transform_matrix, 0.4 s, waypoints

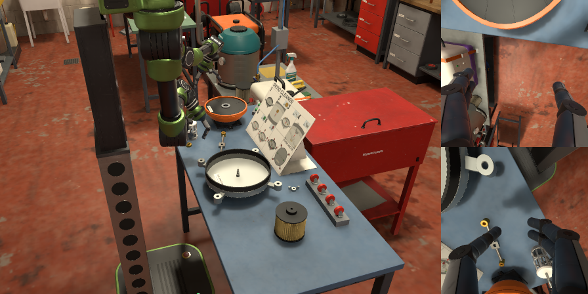R 255 160 136, 0 1 -100, -88 48 0, 43, tips 0 -31 145, 12 30 147, -12 30 147. L 445 663 153, 12 11 -99, -99 -3 -12, 126, tips 0 75 145, 12 -74 147, -12 -74 147. Base. Camera -79 -1373 1099, 23 80 -55, 96 -29 -2
right matrix: -0.475 -0.880 -0.001 0.255 -0.880 0.475 0.005 0.160 -0.004 0.003 -1.000 0.136; gripper: 0.043; thumb: 0.000 -0.031 0.145; index: 0.012 0.030 0.147; middle: -0.012 0.030 0.147
left matrix: 0.041 -0.992 0.121 0.445 -0.994 -0.027 0.109 0.663 -0.104 -0.125 -0.987 0.153; gripper: 0.126; thumb: 0.000 0.075 0.145; index: 0.012 -0.074 0.147; middle: -0.012 -0.074 0.147
base: 0.000 0.000 0.000

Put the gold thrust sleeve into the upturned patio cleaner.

right matrix: -0.475 -0.880 -0.001 0.255 -0.880 0.475 0.007 0.157 -0.006 0.004 -1.000 0.137; thumb: 0.000 -0.031 0.146
left matrix: 0.040 -0.992 0.121 0.445 -0.994 -0.027 0.109 0.661 -0.104 -0.125 -0.987 0.155
base: 0.002 0.013 0.039
